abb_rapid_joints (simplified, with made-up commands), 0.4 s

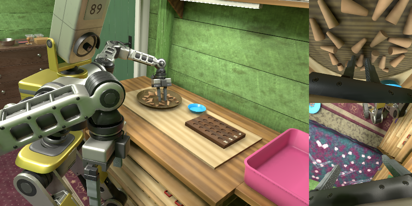R joints 160 75 -132 117 -65 106 -141, 318 -346 254, 0 0 -100, 0 100 0, 110. L joints 75 109 -92 88 -62 70 95, 267 570 38, 20 -30 -93, 83 56 0, 24. Torso joints 340. Base. Camera 487 -716 636, -18 88 -43, 97 23 6
T_ROB_R: MoveAbsJ [159.7,75.0,-132.4,116.9,-64.5,106.2,-140.8], v10, fine, tool0;
T_ROB_R: g_MoveTo 110.0;
T_ROB_L: MoveAbsJ [74.6,108.8,-92.3,87.8,-62.2,70.1,94.8], v10, fine, tool0;
T_ROB_L: g_MoveTo 24.5;
Set_torso [339.7];
Set_base [0.0,0.0,0.0];

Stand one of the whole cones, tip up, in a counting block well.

T_ROB_R: MoveAbsJ [159.7,75.0,-132.4,116.9,-64.5,106.1,-140.8], v10, fine, tool0;
T_ROB_L: MoveAbsJ [74.2,108.2,-93.5,87.7,-61.9,68.5,94.5], v20, fine, tool0;
